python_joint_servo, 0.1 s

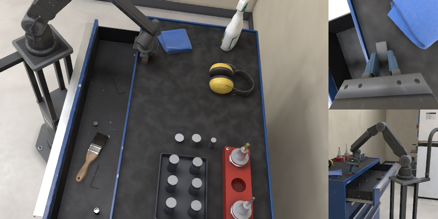R joints -41 33 98 41 55 67, 295 336 934, -33 42 -85, 78 62 0, 24. Camera 1051 -367 2084, -35 41 -84, 65 76 10
arm.servo_j([-0.716, 0.581, 1.709, 0.708, 0.954, 1.163])
arm.gripper.move(0.024)

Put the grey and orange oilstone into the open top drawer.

arm.servo_j([-0.707, 0.552, 1.702, 0.692, 0.989, 1.184])
arm.gripper.move(0.000)
